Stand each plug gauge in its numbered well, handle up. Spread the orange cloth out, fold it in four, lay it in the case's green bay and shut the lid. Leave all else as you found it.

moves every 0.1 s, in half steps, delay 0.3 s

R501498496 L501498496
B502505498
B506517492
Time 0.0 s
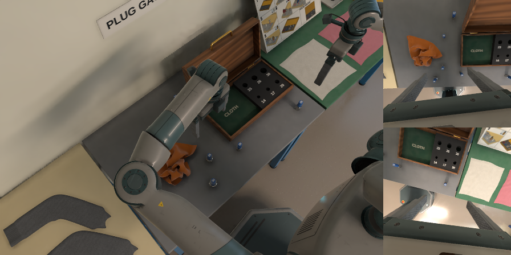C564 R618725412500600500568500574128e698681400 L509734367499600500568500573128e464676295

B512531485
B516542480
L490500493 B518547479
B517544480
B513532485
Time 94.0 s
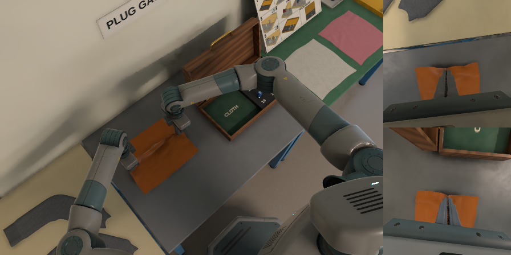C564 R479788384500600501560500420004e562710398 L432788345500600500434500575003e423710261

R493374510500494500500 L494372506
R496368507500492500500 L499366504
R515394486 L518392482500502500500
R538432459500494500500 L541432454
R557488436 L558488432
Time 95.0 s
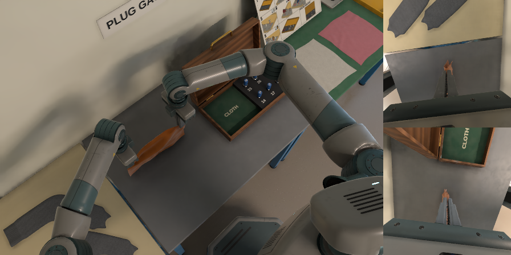C564 R484762377499600500565501424004e566697402 L438762338500600500435499576003e419697255

R565574424 L567574424
R565574426 L565574426
R562574427 L561574429
R558572432 L558572434
R551564442 L551564442
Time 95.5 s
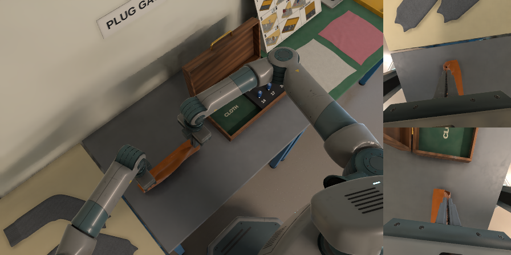C564 R497776362499600500565501424004e572706403 L451776323500600500435500576003e417705245

R541552454500500500511 L541552454500500500512
R531532466 L531534466
R525516472500500500520 L526518470500500500527
R526502468 L529504467
R536496459498498499515 L536494459500500500515e498500487
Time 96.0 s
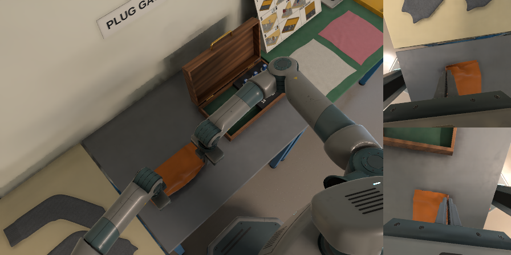C564 R508790350499600500565500424015e575716402 L462790310500600500435500576008e418714238

R542486452 L541484454e496496486
R541480454 L541478454e494492486
R531482468 L531480466
R518488481
hold
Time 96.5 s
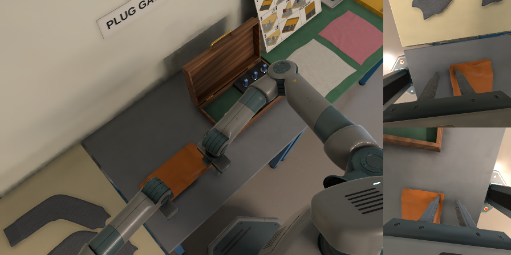C564 R514792343499600500565500424050e576719401 L468792303500600501435499576050e418716235

hold
hold
R501474498 L502474499
R498450499500498500500 L498446499
R484424499502482501500e473442506 L481414500500504500500
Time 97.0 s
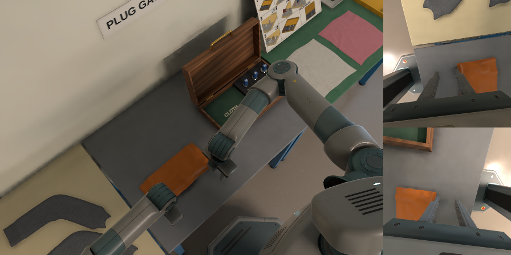C564 R518790339500600499566500424050e575719401 L472789299500600500435500576050e418715234

R465412500502460501500 L458398500500510500500
R446426500501438498500 L427402499501518498500
R431448500501422498503 L401418497499524498500
R423470499501414498500 L382434497498528499500
R420482501500410500500 L373442499500530500500
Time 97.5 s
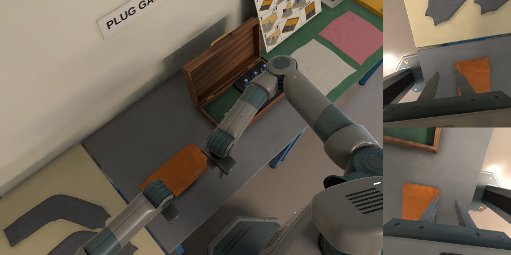C564 R515780339499600500571500430050e572712402 L469779299500600500436500577050e416709233

R420488503500410500500 L371446498500532500500
R420490503499410502500 L373448497500532500500
R420490501499408502500 L390456498499528502500
R420490503499408502503 L411464498499522502500
R422490503500410500500 L444476498
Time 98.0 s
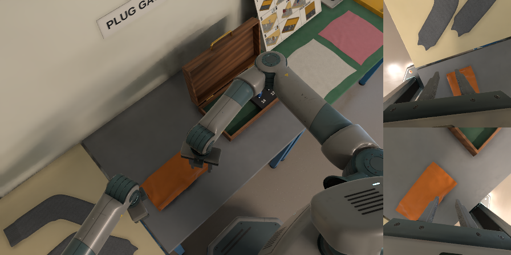C564 R499773339501600500599499486053e558703397 L444764299501600500454501589050e414697218

R424492502500412500500 Le499486496
R435494501500424500500 L492494500
R448494501499440502500
R468494501501462502500
R485496500501480502500
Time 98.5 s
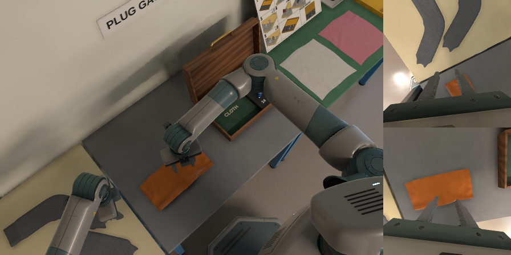C564 R484772339501600500591499541056e549700392 L430759298501600499464501593050e414694215

hold
hold
R502498501
hold
R502508501
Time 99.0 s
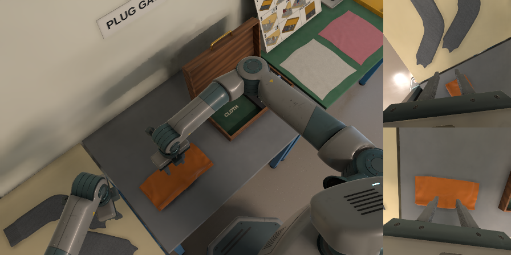C564 R477771339501600501576499564056e545699389 L429759299501600499464501593050e414693215

R502524499500498500500
R503542497500496500500
R501554496499494502500
R499560496
R499562496498494501500
R501562496
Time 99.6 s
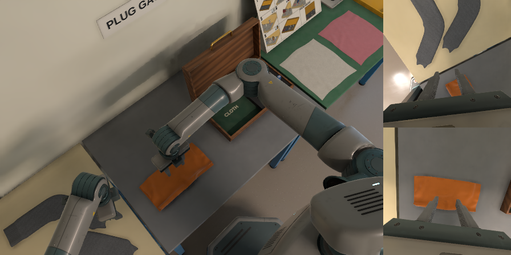C564 R477775339501600501575499566056e545701389 L429759299501600499464501593050e414693215

R501562496500494500500
R501560496
R501558496499494502500
R501546496499496502500
R501528498
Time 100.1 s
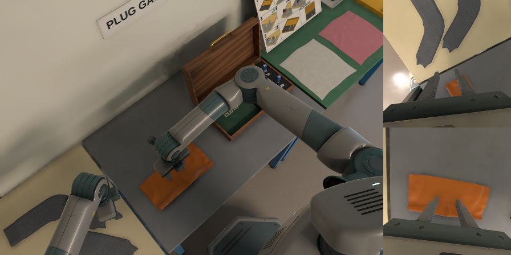C564 R476788338500600500573500568056e545708387 L429759299501600499464501593050e414693215

R502512499
hold
hold
hold
R502506499500502500490
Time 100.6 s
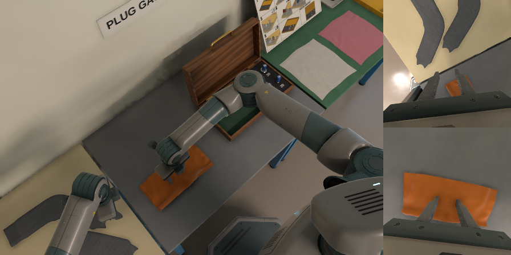C564 R476795338500600500572500570056e545713386 L429759299501600499464501593050e414693215

R502504499500504500490
R502504499500506500490
R504504499500506500490
R504504501500508500490
R504504501500508500490
R504504501500508500490
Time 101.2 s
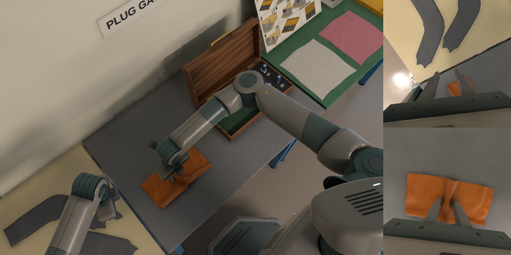C564 R476795338500600500573500568036e545713386 L429759299501600499464501593050e414693215

R504504499500506500490
R502498499500504500492
R502488499500502500492
R502474499500502500495
R504460499500502500495
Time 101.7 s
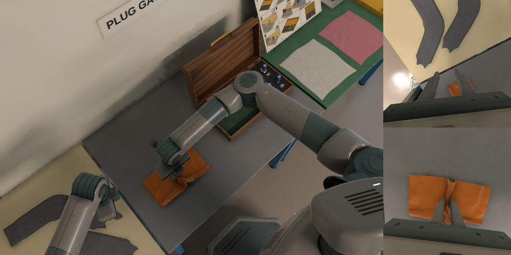C564 R476794338500600500576500565010e545713386 L429759299501600499464501593050e414693215

R504450501
R504450501
R502462501
hold
hold
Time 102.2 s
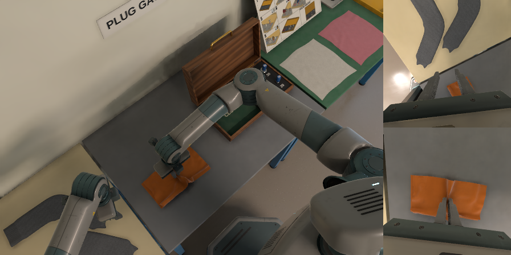C564 R476789338500600500577500564006e545710387 L429759299501600499464501593050e414693215

hold
hold
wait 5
R503474503
R504444507500498500500
R502408513
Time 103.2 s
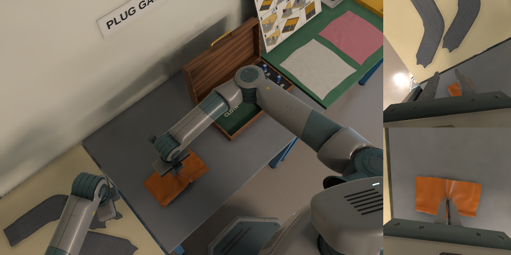C564 R476785338500600500577500564006e545708387 L429759299501600499464501593050e414693215

R505382518
R515372532500498500500
R528374546
R549396567498498499500
R564422586
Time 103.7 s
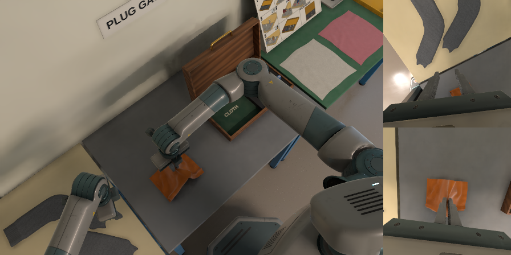C564 R476771340500600500576500564006e545701389 L429759299501600499464501593050e414693215

R578452599
R589476607
R592490610e615490554
R594496610
R594498610
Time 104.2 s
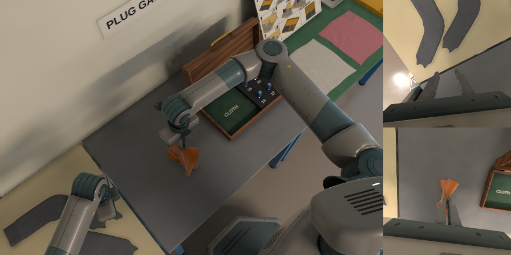C564 R488754358500600499576501565006e562689400 L429759299501600499464501593050e414693215

R594500610
R594500610
R593500612
R594500610
R591504607
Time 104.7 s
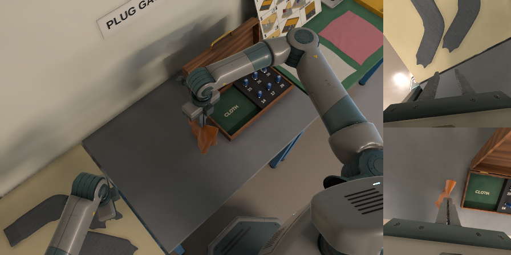C564 R504754378500600499576501565003e582688408 L429759299501600499464501593050e414693215

R583524592
R571548576
R560572558e559532499
R551582547e547534498
R550584542e543534496
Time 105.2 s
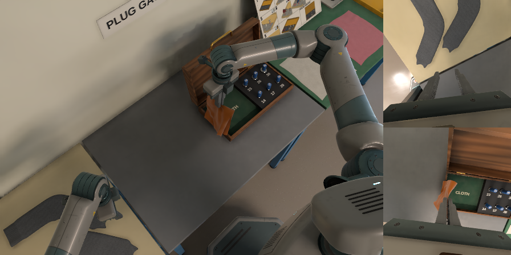C564 R522756399500600499576501565003e605690411 L429759299501600499464501593050e414693215

R554582542e545534495
R556576544
R557574545
R554572544
R550568540
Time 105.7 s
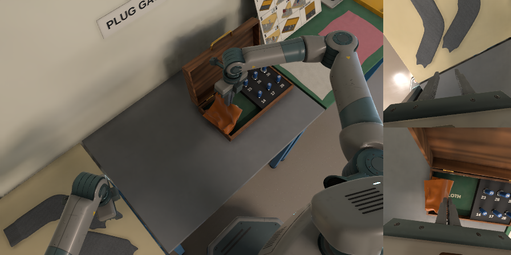C564 R532772409500600499576500565003e616696411 L429759299501600499464501593050e414693215

R545564537
R539554531502500501517
R531538522
R523520515502500501510
R521506515
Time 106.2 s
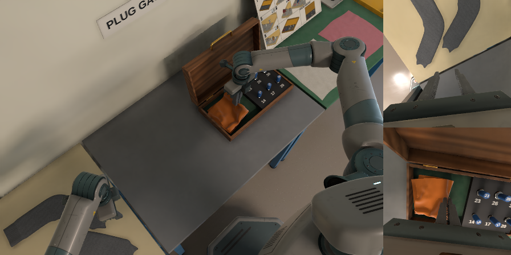C564 R542786417500600499576500565006e625702409 L429759299501600499464501593050e414693215

R523496520
R532480526
R537462530
R530442524
R520430508
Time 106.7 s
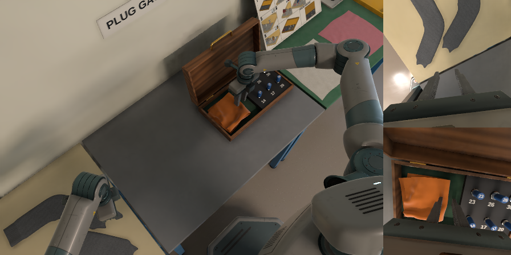C564 R547790421500600500576500565030e629703408 L429759299501600499464501593050e414693215

R508430473
R500438437
R497452422e504478501
R497462426
R499474449
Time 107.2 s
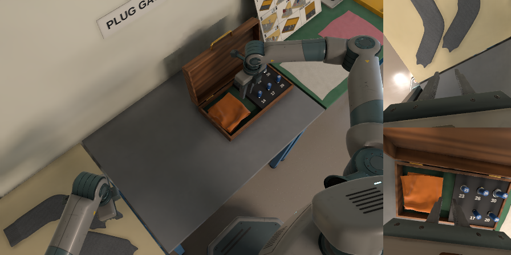C564 R551779423500600500576500565030e634699408 L429759299500600499464501593050e414693215

hold
hold
hold
hold
hold
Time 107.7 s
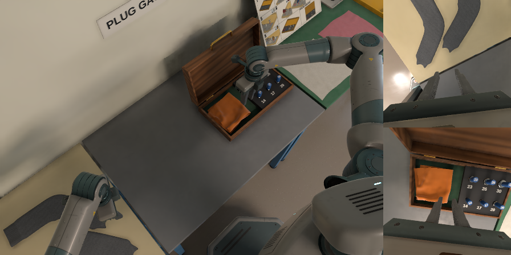C564 R551773412500600500576500565030e636696408 L429759299501600499464501593050e414693215

hold
R499498498
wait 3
R505506491500506500494
R510516482500514500485
R516534474500524500500
R519550470500528500500
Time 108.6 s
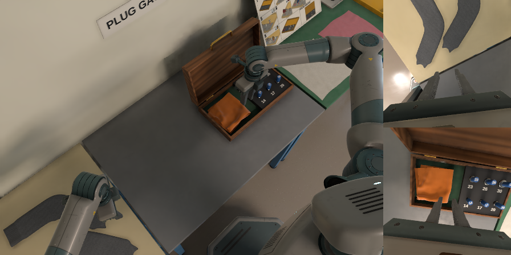C564 R551773412500600500576500565030e635696408 L429759299500600499464501593050e414693215

R516562476500524500500
R512570483500516500500
R507566492
R504560495
R501540496
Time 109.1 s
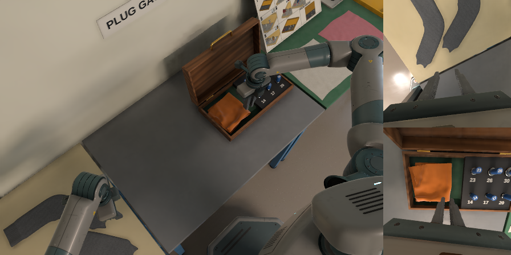C564 R553781407500600500585500553015e637700407 L429759299500600499464501593050e414693215

hold
hold
R501500498499500502497
R501498498499500502509
hold
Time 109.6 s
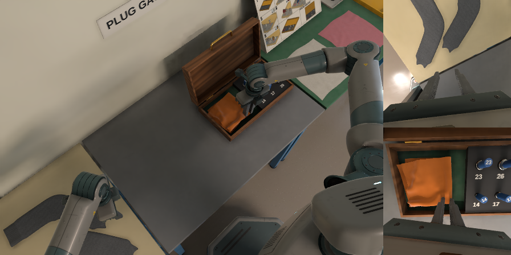C564 R554791407500600500586500551015e636703407 L429759299500600499464501593050e414693215

hold
hold
R500474500
R499448502500502500500
R493414508500512500500
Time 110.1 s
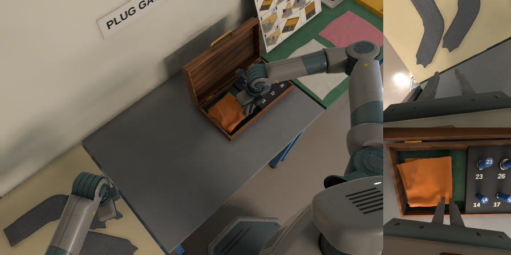C564 R554791407500600499586501551014e637704406 L429759299500600499464501593050e414693215

R488392517501524498504e491456508
R477380533501540498500e480452511
R470376545501552498503e471450512
R465376552500560500500
R463376553500564500500
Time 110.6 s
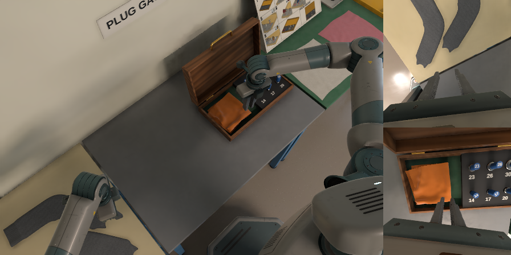C564 R552778409499600500590501545018e637699407 L429759299500600499464501593050e414693215

R463376553500564500500
R463378553501564498505
R460378555502564499500
R461382559502566501500
R459388567503568503500
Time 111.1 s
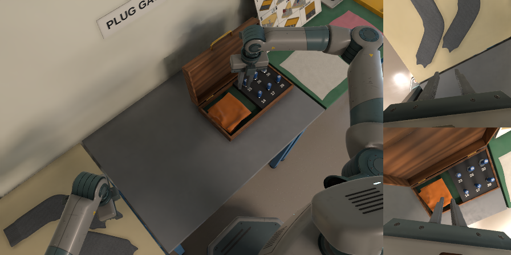C564 R544751420500600499600500500026e629688409 L429759299500600499464501593050e414693215

R455398578505568506500e436450504
R451412592506568508500e432456502
R449428606507568511500e429462501
R447446613511566512500e425472500
R445462617511560512500e417476498
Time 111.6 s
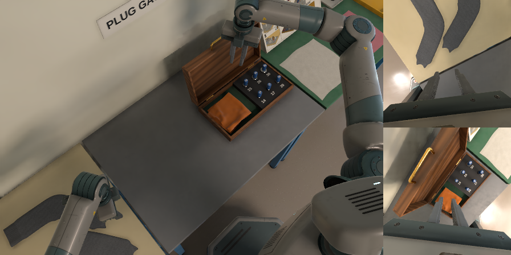C564 R537731433498600501591502459026e620681410 L429759299500600499464501593050e414693215

R450482602512544510500
R458500577508528507500
R473508546
R487508523
hold
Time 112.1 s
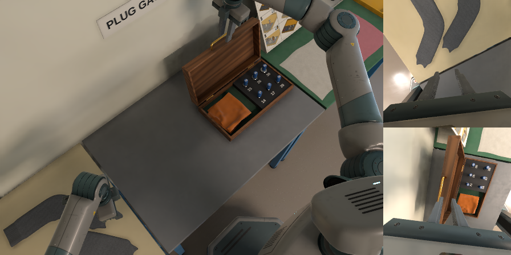C564 R525723456493599507566510426026e603674410 L429759299500600499464501593050e414693215

hold
hold
hold
R498518501
R497538503
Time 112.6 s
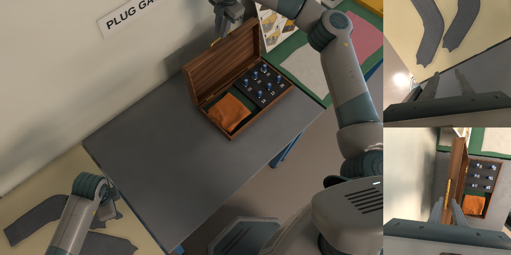C564 R523724459492599509564512424026e601674410 L429759299500600499464501593050e414693215

R497554503
R497556503
R499540502
R500522500
hold
R501500498502500501497
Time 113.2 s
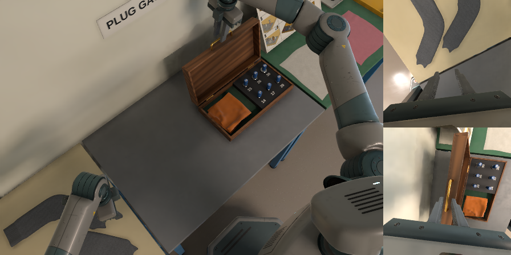C564 R522731460492599509565512425026e600678410 L429759299501600499464501593050e414693215

hold
R501498498500500500497
hold
R502498499500500500497
hold
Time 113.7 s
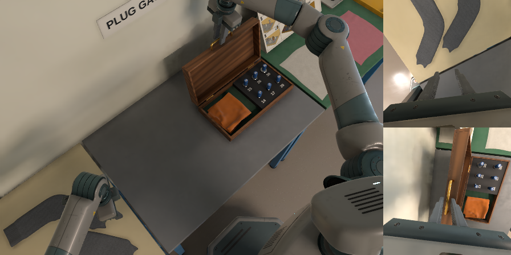C564 R522734460492599510565513425020e601679410 L429759299500600499464501593050e414693215

R502498499500500500497
hold
R501498498500500500497
hold
R501498496500500500497
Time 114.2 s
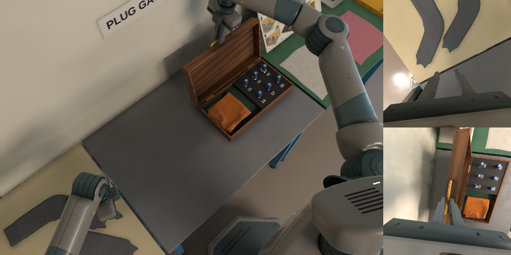C564 R522734460492599510565512425014e600679410 L429759299501600499464501593050e414693215

hold
R500498500499500502497
hold
hold
hold
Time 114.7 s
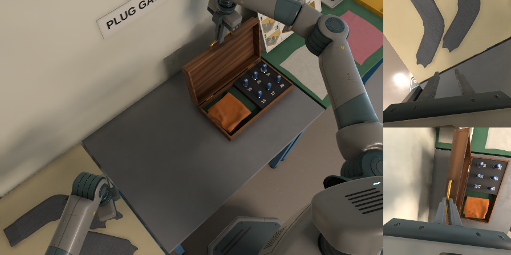C564 R522734460493599509564512424008e600679410 L429759299500600499464501593050e414693215

R510492486502498501500
R523488473
R542480450
R561478429
R577482411
R588492397498498499506
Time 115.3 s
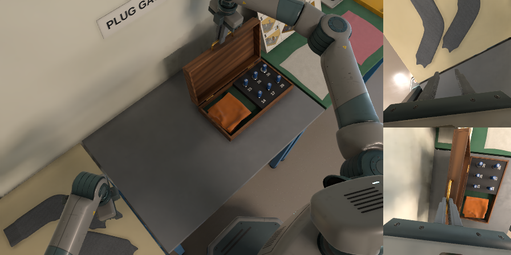C564 R524733458492599510564513425008e603679411 L429759299501600499464501593050e414693215

R594504391
R596518389
R596534391
R593548393e601520477
R590562398
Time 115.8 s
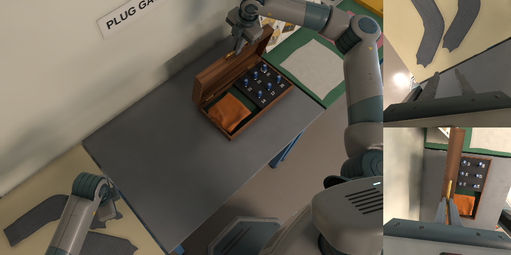C564 R539731440491599511564514425008e623680410 L429759299501600499464501593050e414693215

R586576403
R580588409
R576598416498500499500
R566608426
R559614436
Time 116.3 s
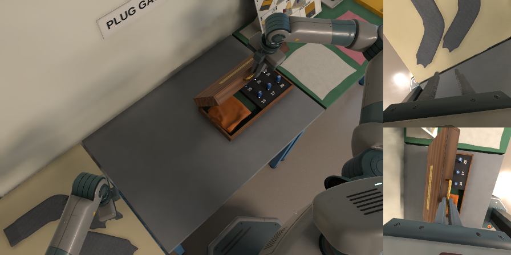C564 R558743418491599510565514425007e649685404 L429759299501600499464501593050e414693215

R549614448
R540610458
R530598469
R523586478
R517568486e501514498
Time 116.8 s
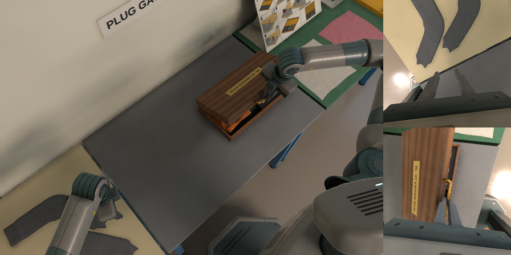C564 R569763405491599510565513425008e659691399 L429759299501600499464501593050e414693215

R511552491
R507536496
R507526498
R504520499
R504516499
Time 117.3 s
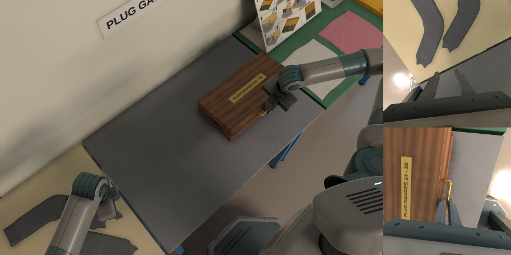C564 R572778401491599510565513425008e662695397 L429759299501600499464501593050e414693215

R504514501
R504512501
R504510501
R504510501
R504508501
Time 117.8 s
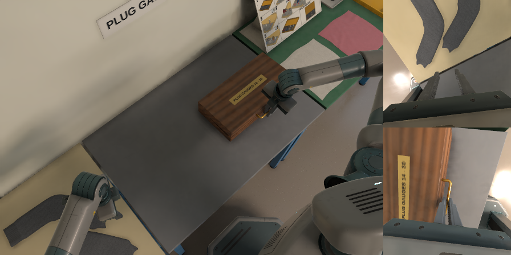C564 R573782401491599509565513425008e662696397 L429759299500600499464501593050e414693215

R504508501
R504508501
R504508501
hold
hold
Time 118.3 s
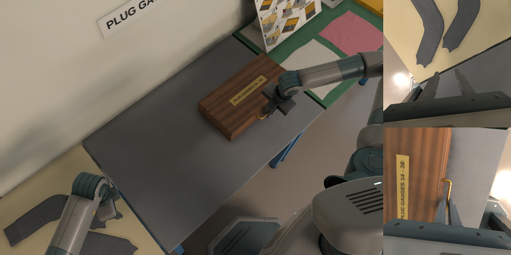C564 R573784401491599510565513425008e662697397 L429759299501600499464501593050e414693215

R504504499501502498514
R507500498499502496512
R505482497
R501454498
R494420498500500500503
R487396496500500500508
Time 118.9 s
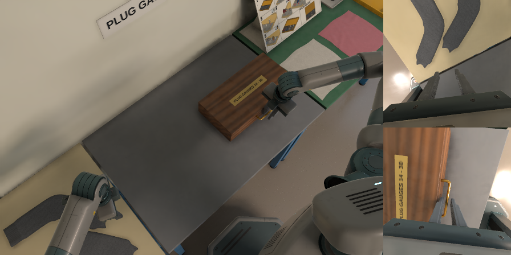C564 R574785400492599510565513425022e662697397 L429759299500600499464501593050e414693215

R478380495
R473380494
R473394494e471468518
R477416493e472470517
R487446496
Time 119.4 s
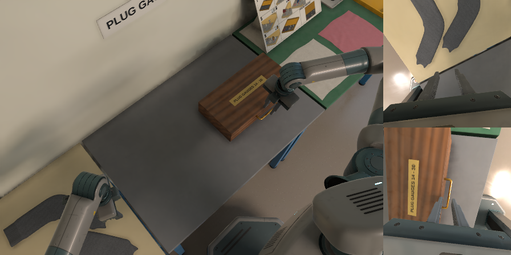C564 R572770400492599509565512425028e662694397 L429759299500600499464501593050e414693215

R495470496500500500503
hold
R501496498
hold
hold
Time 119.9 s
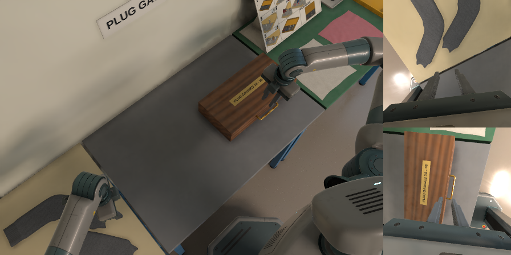C564 R568754399493599509565512425028e658688400 L429759299501600499464501593050e414693215

hold
hold
hold
hold
hold
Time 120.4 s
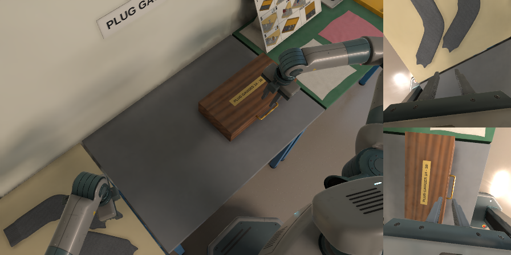C564 R568754399492599509565512425031e658688400 L429759299500600499464501593050e414693215

hold
hold
hold
hold
hold
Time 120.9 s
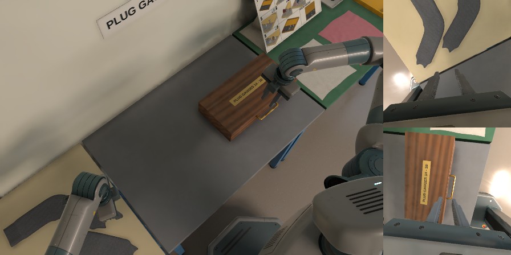C564 R568754399492599509565512425031e658688400 L429759299500600499464501593050e414693215

done
